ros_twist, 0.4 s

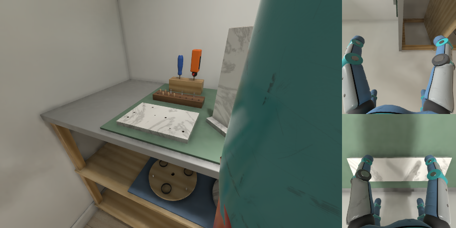R 72 -840 83, 1 -2 -100, 80 -59 2, 126, tips 0 -74 123, 73 0 123, 0 73 123, -73 0 123. L 416 69 -13, 70 -72 2, -49 -50 -71, 126, tips 0 86 115, 86 0 115, 0 -86 115, -86 0 115. Base. Head -59 30. Camera 122 -78 279, 44 -74 -50, -86 -51 0

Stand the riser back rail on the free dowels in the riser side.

right_twist: {linear: {x: 0.001, y: 0.000, z: -0.008}, angular: {x: 0.00, y: 0.00, z: 0.00}}
right_gripper: {position: 0.126}
right_thumb: {thumb_x: 0.000, thumb_y: 0.000, thumb_z: 0.000}
right_index: {index_x: 0.000, index_y: 0.000, index_z: 0.000}
right_middle: {middle_x: 0.000, middle_y: 0.000, middle_z: 0.000}
right_ring: {ring_x: 0.000, ring_y: 0.000, ring_z: 0.000}
left_twist: {linear: {x: -0.001, y: 0.001, z: -0.008}, angular: {x: 0.00, y: 0.00, z: 0.00}}
left_gripper: {position: 0.126}
left_thumb: {thumb_x: 0.000, thumb_y: 0.000, thumb_z: 0.000}
left_index: {index_x: 0.000, index_y: 0.000, index_z: 0.000}
left_middle: {middle_x: 0.000, middle_y: 0.000, middle_z: 0.000}
left_ring: {ring_x: 0.000, ring_y: 0.000, ring_z: 0.000}
cmd_vel: {linear: {x: 0.000, y: 0.000}, angular: {z: 0.000}}
head: {pan: 0.00, tilt: 0.00}
